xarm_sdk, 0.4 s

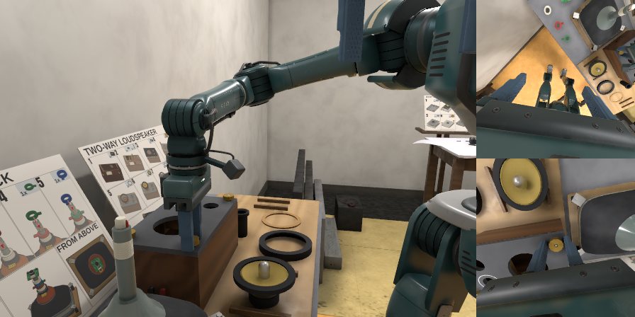R 504 -204 149, 0 0 -100, 55 84 0, 33. L 401 113 444, 0 0 -100, 0 -100 0, 110. Base. Camera 630 328 417, -36 -90 -23, -93 38 -1
right.set_servo_cartesian([503.6, -204.4, 148.7, -179.8, -0.1, 147.0])
right.set_gripper_position(256)
left.set_servo_cartesian([401.3, 113.5, 444.4, 180.0, 0.0, 0.1])
left.set_gripper_position(850)
base.move(0.0, 0.0, 0.0)

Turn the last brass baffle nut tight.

right.set_servo_cartesian([503.3, -204.4, 148.4, -180.1, -0.1, 199.3])
